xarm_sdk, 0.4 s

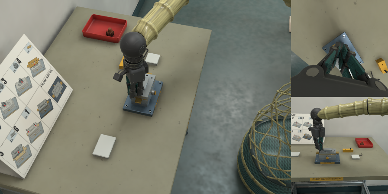R 893 128 97, -1 0 -100, 31 -95 0, 8. Camera 931 1039 1132, -6 -65 -76, -100 8 0
arm.set_servo_cartesian([892.6, 128.3, 97.4, 179.9, 0.6, 18.1])
arm.set_gripper_position(60)

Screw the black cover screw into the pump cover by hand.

arm.set_servo_cartesian([886.2, 137.8, 97.7, 179.8, 0.2, 51.8])
arm.set_gripper_position(174)
